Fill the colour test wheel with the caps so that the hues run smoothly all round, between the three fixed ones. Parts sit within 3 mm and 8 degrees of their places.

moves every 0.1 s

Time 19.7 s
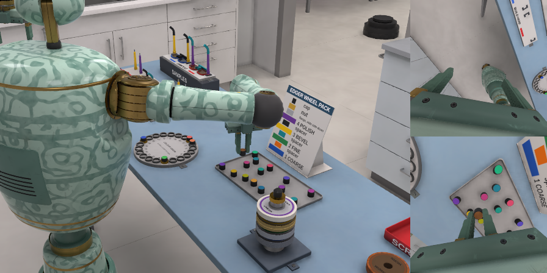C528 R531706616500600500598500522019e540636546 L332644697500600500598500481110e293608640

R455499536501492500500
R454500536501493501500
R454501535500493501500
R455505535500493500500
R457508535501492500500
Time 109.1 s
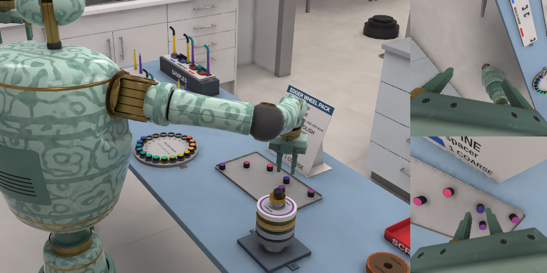C528 R567715596500600500595500470032e539638533 L333644697500600500598500481110e293608640

R505506498
hold
R500500500
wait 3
R499505499
R498511499
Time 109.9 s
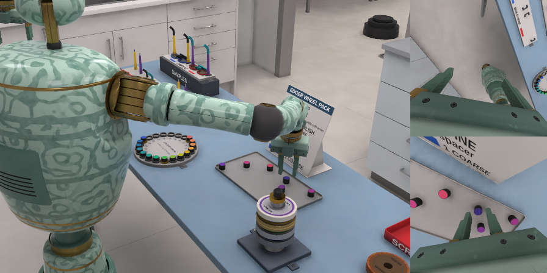C528 R568717596500600500595500470032e539639533 L332644697500600500598500481110e293608640

R499513499
R499511500
R500506500
hold
hold
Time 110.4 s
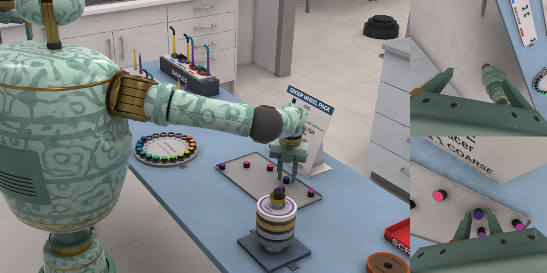C528 R567721596500600500595500470032e539641534 L332644697500600500598500481110e293608640

hold
R500500500500500500468
hold
hold
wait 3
R499489499
